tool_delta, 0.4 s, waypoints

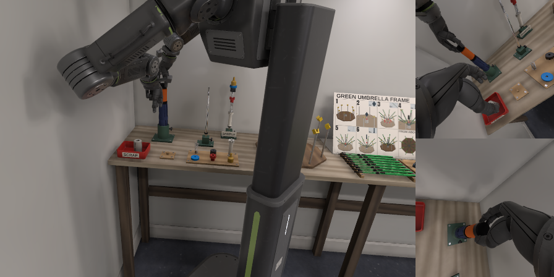R -188 278 1249, 16 98 -16, -69 22 69, 27, tips 12 19 105, 21 58 106, 5 59 105, -9 35 47, -18 34 43. L -178 313 1020, 0 100 0, -5 0 -100, 60, tips 13 -3 104, 20 -75 105, 6 -75 105, -9 -33 56, -18 -33 50. Base. Camera 545, 2 39 92, 100 -6 0

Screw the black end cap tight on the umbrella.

R498500500499528627485t502519495i497491498m499490497r500500500l500501500 L500501500500500500501t500500500i500500500m500500500r500500500l500500500 B500500500
